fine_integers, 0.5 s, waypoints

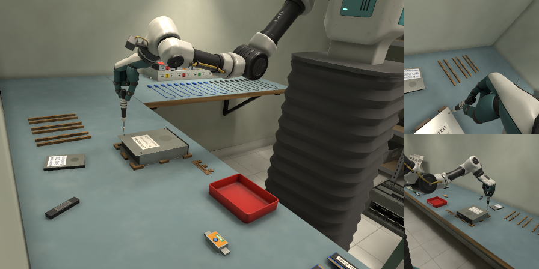R 554 -414 970, 7 -5 -100, 29 -95 7, 3, tips 18 34 124, 16 61 126, 6 43 66, -9 41 59, -20 38 54. Base. Camera 978 338 1226, -66 -64 -40, -72 68 9
55359,-41396,96955,30491,4554,932,317,1762,3413,12418,1599,6118,12551,647,4340,6639,-946,4068,5929,-2015,3785,5450,0,0,0

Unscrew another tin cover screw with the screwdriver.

55431,-40977,97116,30044,-6191,445,0,1854,4675,12049,1778,4865,12140,638,4340,6628,-962,4083,5905,-1985,3853,5450,2,-15,2
